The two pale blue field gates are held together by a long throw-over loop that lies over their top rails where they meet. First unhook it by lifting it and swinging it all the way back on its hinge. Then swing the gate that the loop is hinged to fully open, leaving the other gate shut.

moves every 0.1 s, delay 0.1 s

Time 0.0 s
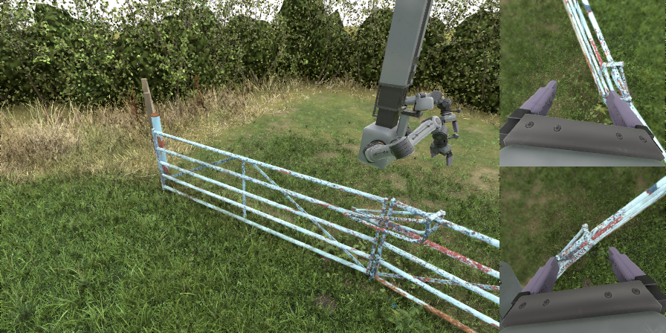C528 R786694637542589521534506406094e693649588 L856689730519586452404507473094e802657822

hold
B499500501
B497500505
B493499509
B489498514
B486498519
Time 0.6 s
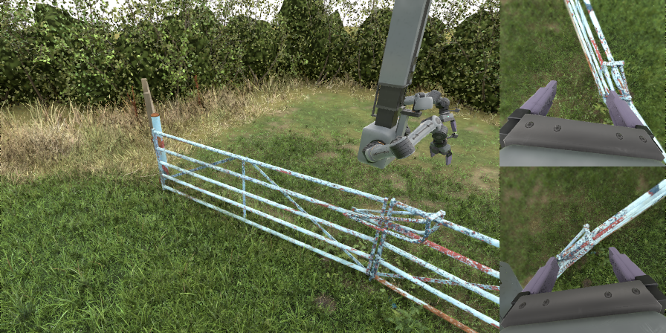C528 R786694641541589522537506407094e694649589 L852689736521586453405507470094e796657825

B483498523
B479497527
B476496532
B473495536
B470495540
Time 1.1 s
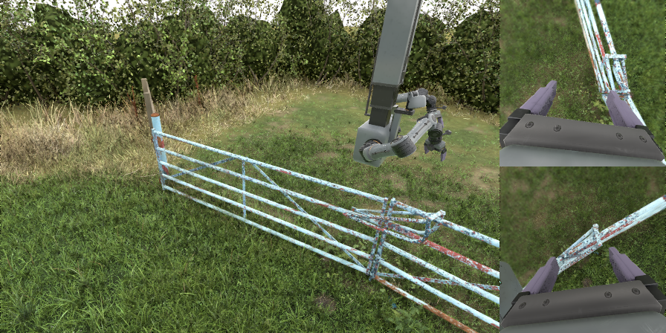C528 R783694654538589526547506412094e698649593 L840689756526585455409507460094e773657839

B467495544
B464494548
B461493552
B458492555
B456492559
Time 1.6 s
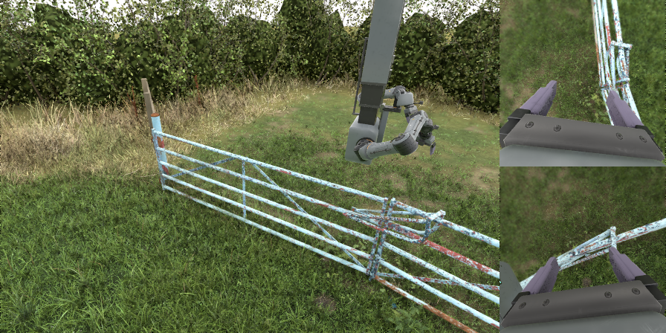C528 R774694680532589534565506424094e703649600 L808689791535585461419507442094e730657857

B454492562
B452491565
B450490568
B447490571
B445490573
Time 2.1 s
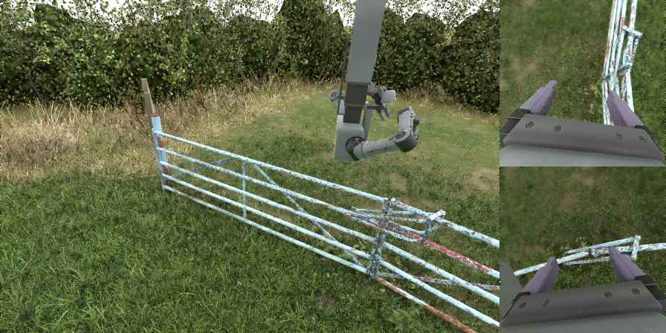C528 R759693705523589540581506441094e708649612 L765689821543585471435507424094e669658867

B444489575
B443488577
B441488579
B440488581
B439488582
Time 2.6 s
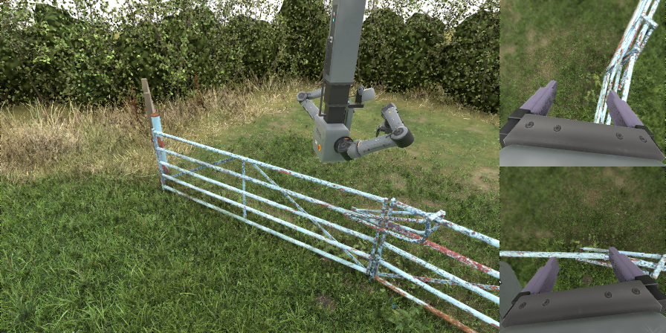C528 R730694731510589545594506468094e710649627 L702689843550585485461507408094e596658858

B438487583
B437487584
B437487584
B437487585
B437487585
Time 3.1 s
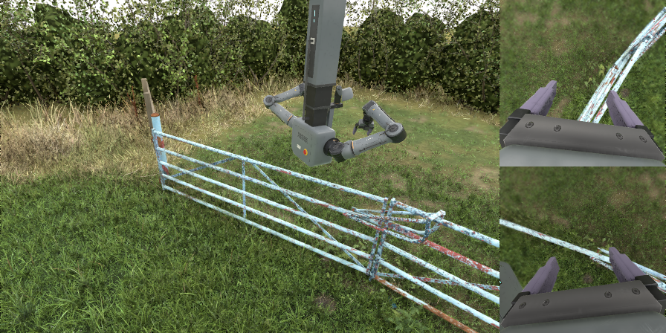C528 R689694748493589546600506503094e707649643 L623689844552585503495507400094e525658825

B437487585
B438487584
B439487583
B438487583
B439488582
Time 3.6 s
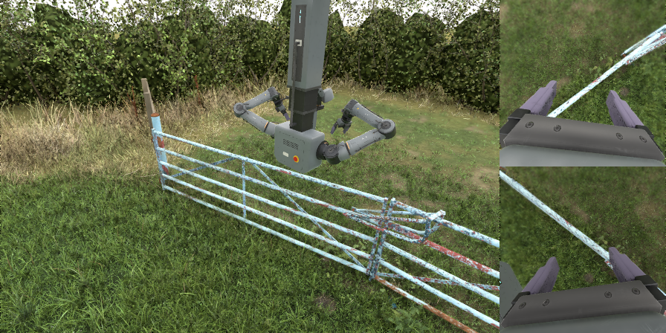C528 R652694751480589542595506532094e699649657 L561689823549585518525507403094e468658771

B441488580
B442488578
B443489576
B444489575
B446490572
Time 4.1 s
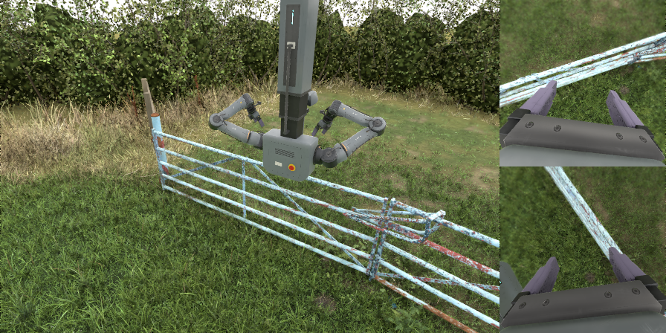C528 R615694743469589534581506559094e688649667 L507689784541585532552507415094e433658706

B448490569
B451491566
B453491564
B455491561
B457492557
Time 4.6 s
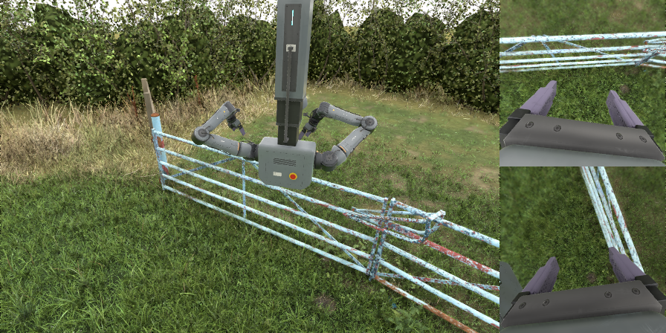C528 R585694726461589524561506579094e677649672 L469689736531585542574507433094e420658646

B460493554
B463494550
B466494546
B468495542
B471496538
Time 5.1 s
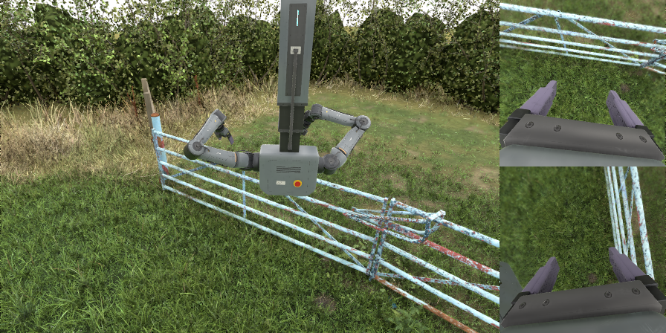C528 R569694711457589517547506588094e668649674 L454689702523585546584507446094e421658600

B474496534
B478496530
B481497526
B485498521
B488498516
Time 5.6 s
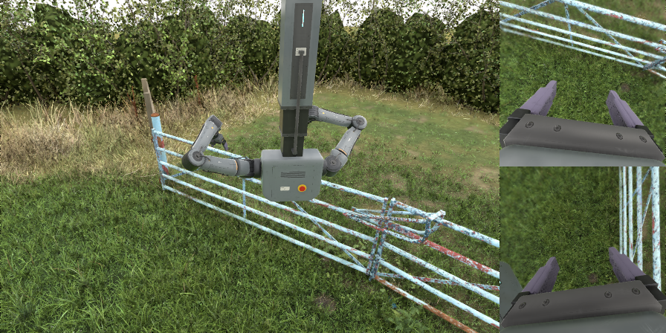C528 R560694700455589512537506593094e663649675 L446689677518586549590507456094e425657574

B491499512
B494500507
hold
hold
hold
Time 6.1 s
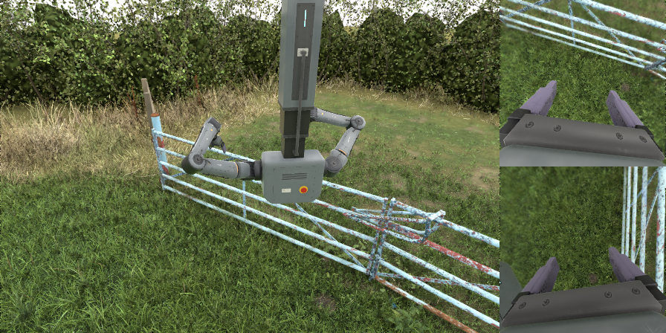C528 R558694698455589511535506593094e661649675 L445689674517586549590507458094e426657568

R500501500 L500501500
R500505500e500504500 L500504500e500505500
R500509500e500509500 L500509500e500510500
R500513500e500514500 L500514500e500514500
R500517500e500518500 L500518500e500518500
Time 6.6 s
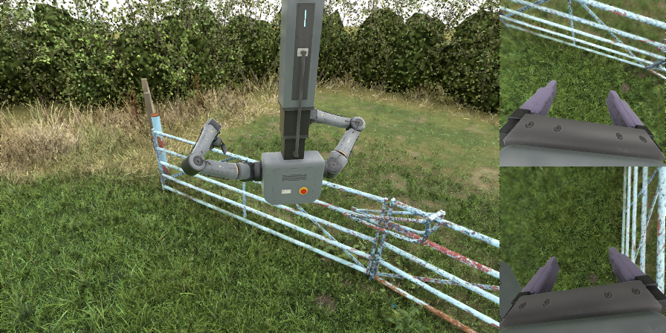C528 R558699698455589511535506593094e662653675 L445694674517586549590507458094e426661568

R500522500e500521500 L500522500e500521500
R500526500e501523501 L500525500e499524499
R500525500e501523501 L500524500e499523499
R500521500e500521500 L500521500e500521500
R500520500e500521500 L500521500e500521500
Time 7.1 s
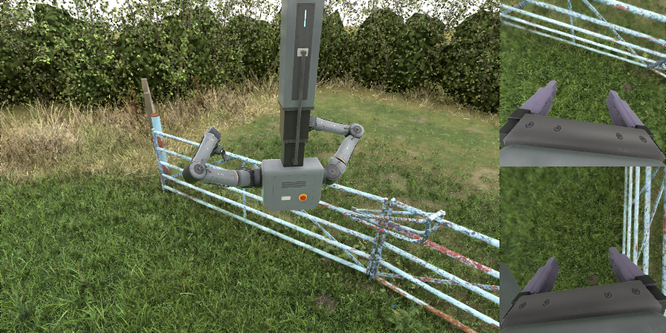C528 R559710698455589512535506593094e662665675 L445706674517586549590507458094e426674568

R500521500e500521500 L500521500e500521500
R500521500e500521500 L500521500e500521500
R500521500e500521500 L500521500e500521500
R500520500e500521500 L500520500e500521500
R500520500e500521500 L500520500e500521500
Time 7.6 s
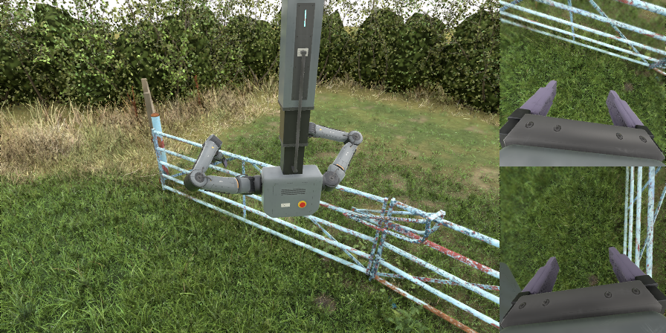C528 R559722698455589511535506593094e662677675 L445718674517586549590507458094e426685568

R500521500e500521500 L500521500e500521499
R500522500e500521500 L500521500e500521499
R500521500e500521500 L500521500e500521500
R500521500e500521500 L500521500e500521500
R500520500e500520500 L500520500e500521500
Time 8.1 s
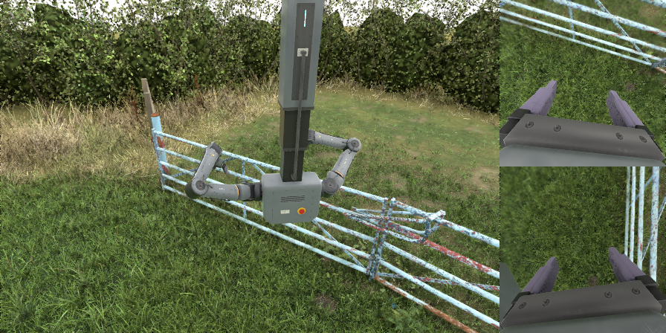C528 R559734698455589511535506593094e662689675 L445730674517586549590507458094e426697568

R500520500e500520500 L500520500e500520500
R500519500e500520500 L500519500e500520500
R500520500e500521500 L500521500e500521499
R500521500e500521500 L500521500e500521499
R500520500e500520500 L500520500e500520500
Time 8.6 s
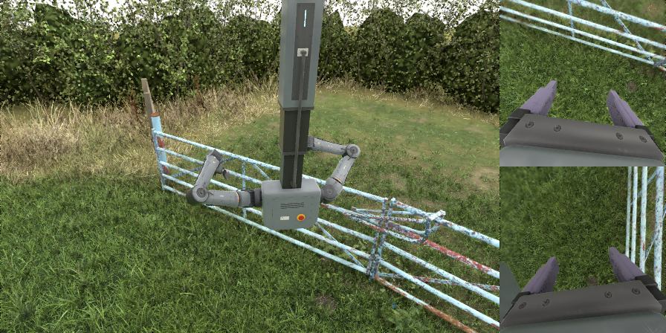C528 R559747698455589511535506593094e662700675 L445742674517586549590507458094e426709568

R500520500e500520500 L500519500e500520500
R500518500e500519499 L500518500e501519500
R500514500e499517498 L500514500e502516500
R500508500e499511499 L500508500e501511500
L500504500
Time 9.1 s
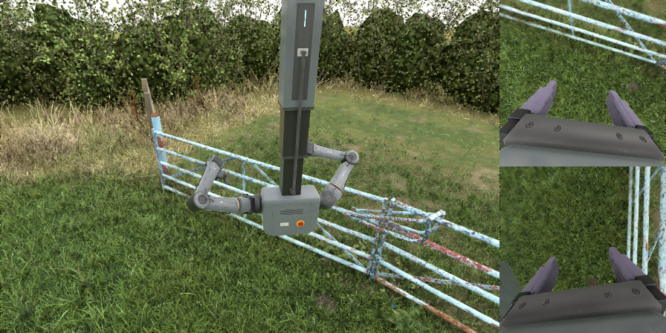C528 R559754698455589511535506593094e661710675 L445749674517586549590507458094e426718569

R500501500
hold
hold
hold
R502493501497501502477
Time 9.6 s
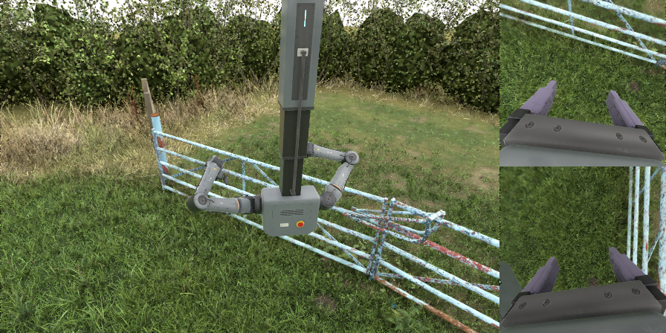C528 R559754698455588511535507593094e662710675 L445750674517586549590507458094e426718569

R504485503494502505500
R507479504492502507500
R509474504491502508500
R512468504489502511500
R514464503488501513500
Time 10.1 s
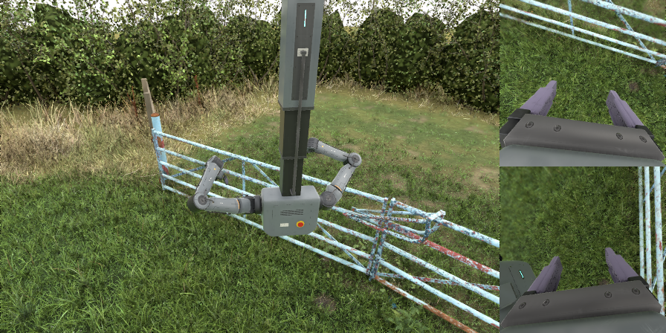C528 R564739700441580498536529589071e668714672 L445750674517586549590507458094e426718569

R517462503488501513500
R518460502488501514500
R520461501488501514500
R523462501489500514500
R525462500489499515500
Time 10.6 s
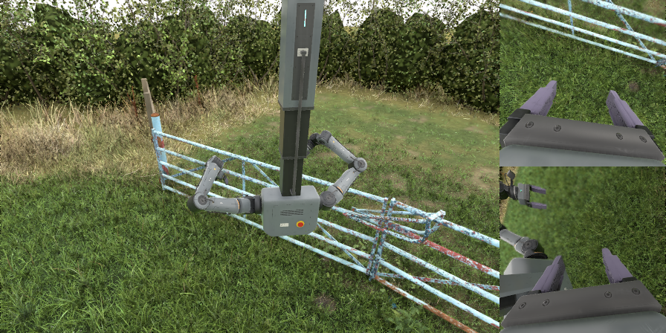C528 R574719701423562484527553580071e676720668 L445750674517586549590507458094e426718569

R527462498489499515500
R529463497490500515500
R532465496490500516500
R534467496491499516500
R537468495491499516500
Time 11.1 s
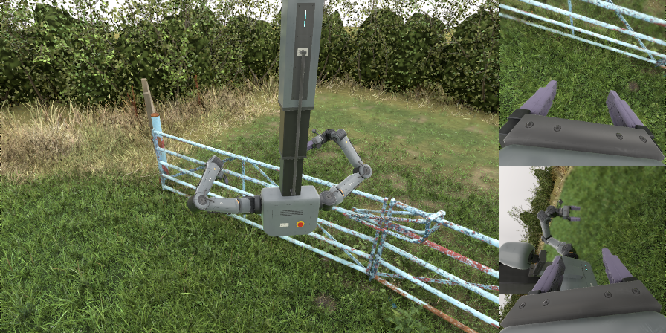C528 R591699699409533474507573568071e684731663 L445750674517586549590507458094e426718569

R539472494490499516500
R540476494490499516500
R540482496491500514500e514534487
R538488497492501513500e513534484
R536493497493502512500e509533485
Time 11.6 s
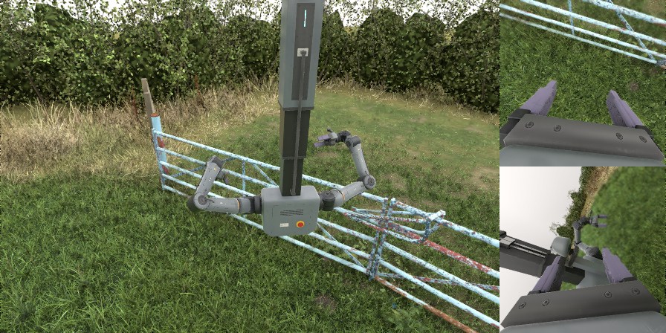C528 R615687696404499472483583554071e691749656 L445750674517586549590507458094e426718569

R533498500493503511500
R532500502493503511500
R532504503493504511500
R532507504493505510500
R533510504493506510500
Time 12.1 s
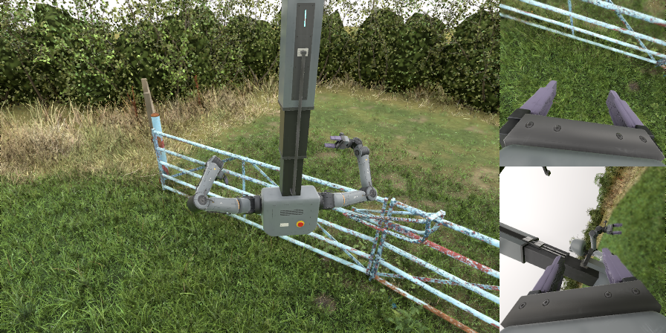C528 R633688698404476482471585544071e693766650 L445750674517586549590507458094e426718569

R537514505493507511500
R540517506492509512500
R540520507491510512500
R539522507491511511500
R538523506491511511500
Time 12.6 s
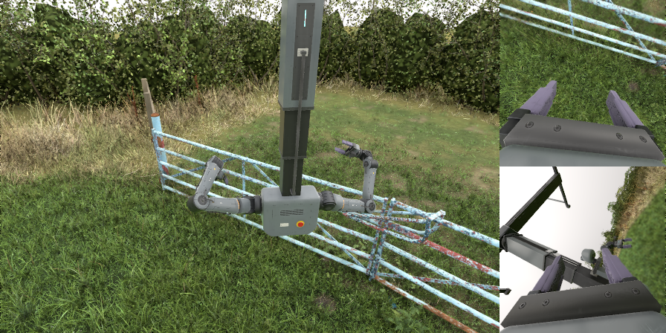C528 R653698701410456503461584538071e690786641 L445750674517586549590507458094e426718569

R538524506491511511500
R537525505490511510500
R537526504490511510500
R537526503491512510500
R536527502491512510500
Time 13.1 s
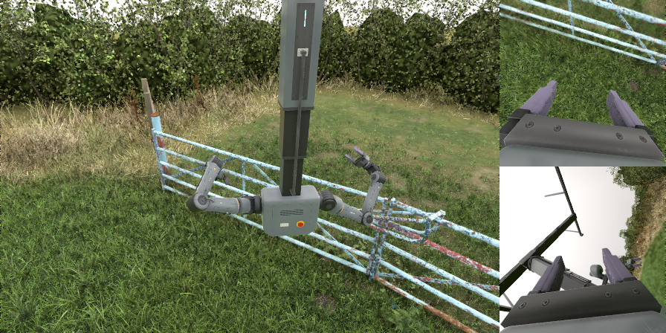C528 R676713703426442534451581532071e685801629 L445750674517586549590507458094e426718569

R536528500491512510500
R537529498491512510500
R536529497491512510500
R536529495491512511500e484519484
R536530493491513511500e484518484
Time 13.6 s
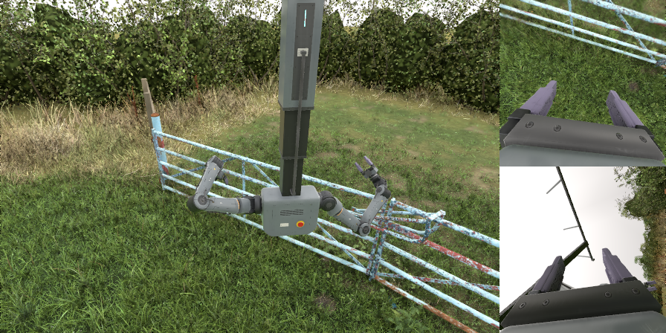C528 R696730701450437559442575531071e677812618 L445750674517586549590507458094e426718569

R536531492491513510500
R536530489492512510500
R537530487492512510500
R536532486492513510500
R535532484492513511500
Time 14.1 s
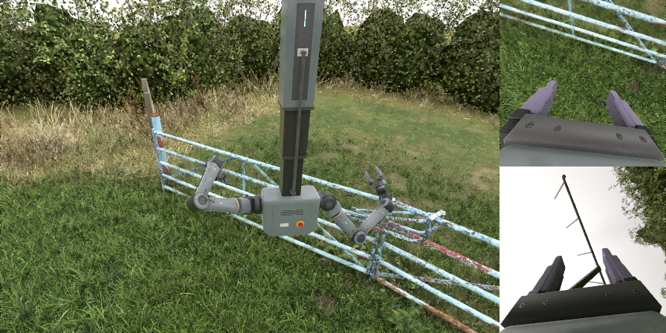C528 R717747694479441578436569534071e668819608 L445750674517586549590507458094e426718569

R535532481492513511500
R536531479492513510500
R536531477493513511500
R535531475493513511500
R533532473493513511500
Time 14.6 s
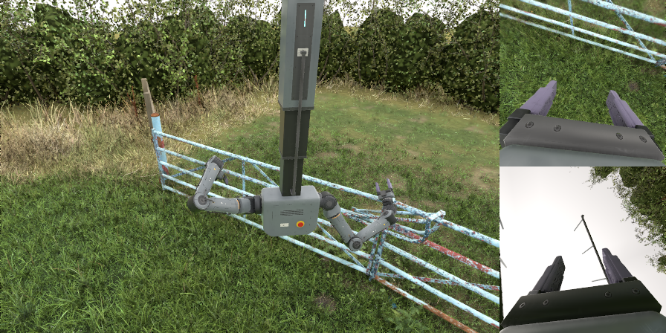C528 R736765682511452587432560542071e660823598 L445750674517586549590507458094e426718569

R533532471494514510500
R533532469494514511500
R533531467495514511500
R532531466495514511500
R532532465495514511500
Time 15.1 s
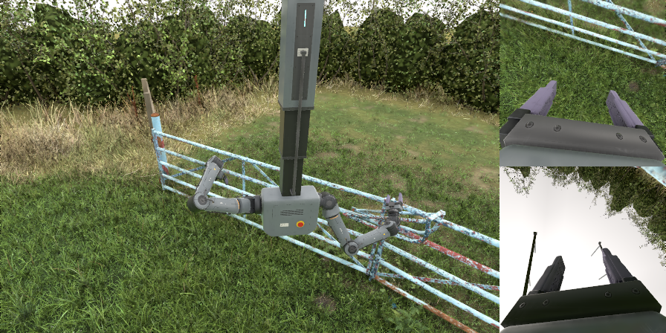C528 R754783663543467584433551554071e653824591 L445750674517586549590507458094e426718569

R531532465496513511500e492503496
R530531464497514511500
R529532464497514512500
R528534465497514512500
R529535466498514512500
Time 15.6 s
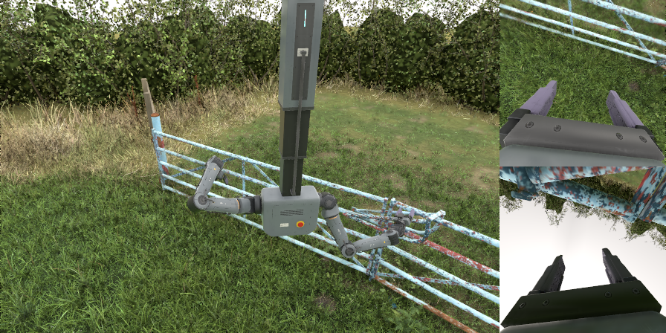C528 R771801643569484571439540568071e649825589 L445750674517586549590507458094e426718569

R529536468499513513500
R528537473499513513500
R527538478499512513500
R523536486500510512500
R520531492500509510500
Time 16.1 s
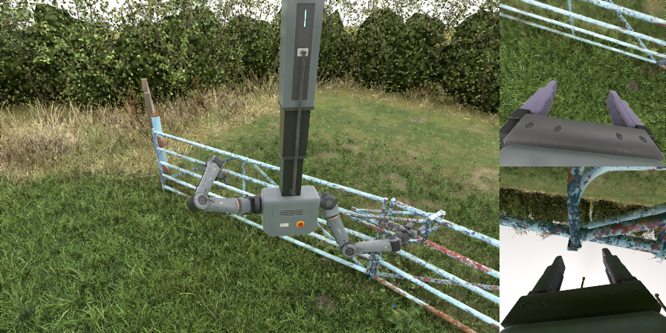C528 R784820631583501556446528580071e651825591 L445750674517586549590507458094e426718569

R515525497500507508500
R511518500500504506500
R506511500500502503500
hold
hold
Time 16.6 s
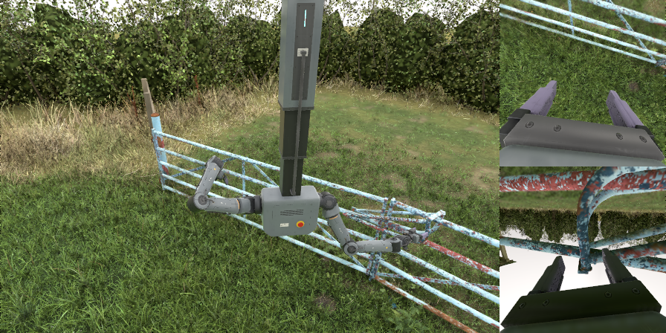C528 R789828631586509549450523583071e654825594 L445750674517586549590507458094e426718569

hold
hold
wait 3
R509501508
R519502516
R529502520
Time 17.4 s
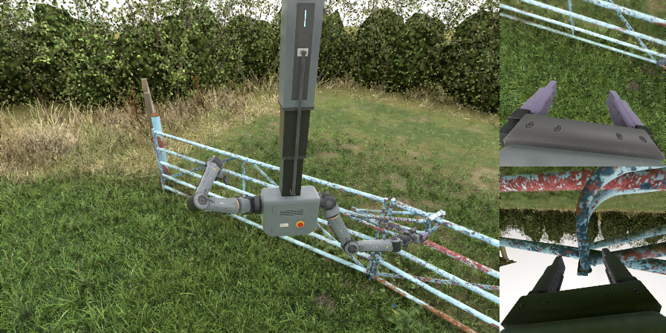C528 R793829634586508550450523583071e658823596 L445750674517586549590507458094e426718569

R533503520
R530503518
R525503514500500501460
R518503510500500501460
R513502507500501500460
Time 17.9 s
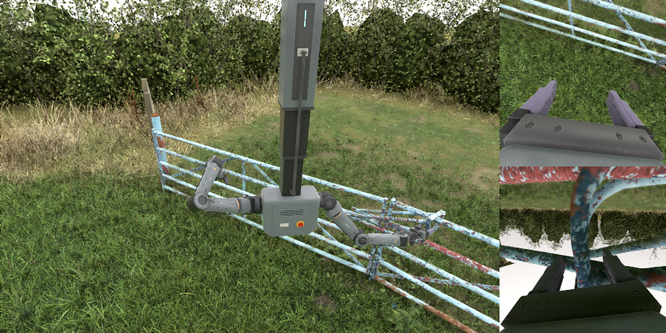C528 R809830643586509550450523583058e673813603 L445750674517586549590506458094e426718569

R506501504500501500460
R501500501500500500460
R500500500499500500463
hold
hold
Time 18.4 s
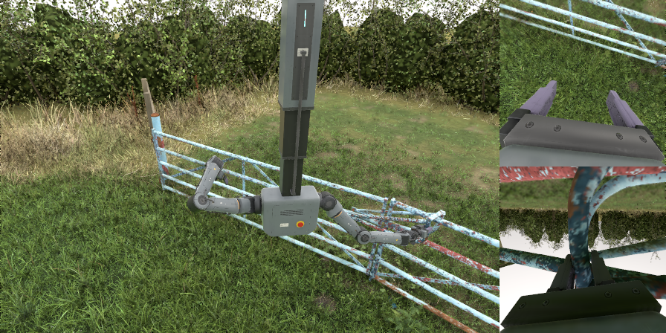C528 R810831644587508549450523584033e675812605 L445750674517586549590507458094e426718569

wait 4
R500500499
hold
hold
R498495500499500499500
R496488501498500498500
R494477504497499496500e492507499
R491465508495498493500
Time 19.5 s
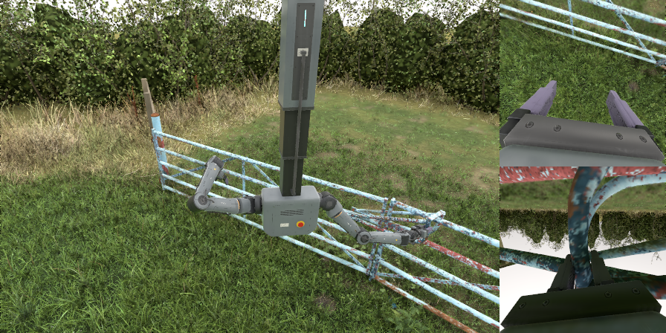C528 R810831643587510548451523584032e673814605 L445750674517586549590507458094e426718569

R488449514493498490500
R486440519492497488500
R483435523491497486500
R480433526491496485500
R476431529490496485500
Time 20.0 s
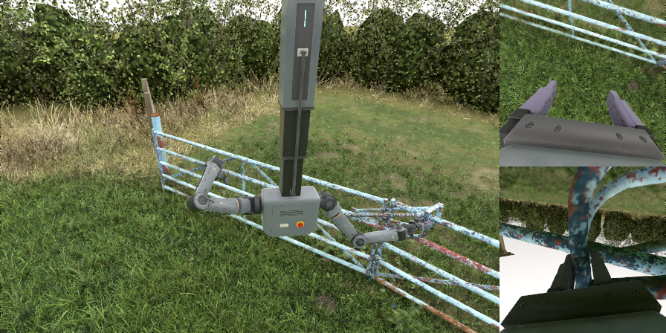C528 R803811646589505546455535582032e667819602 L445750673517586549590507458094e426718569

R474433531490497485500
R471435533490496485500
R469436535490496485500
R466439536490496485500
R464441537490497485500
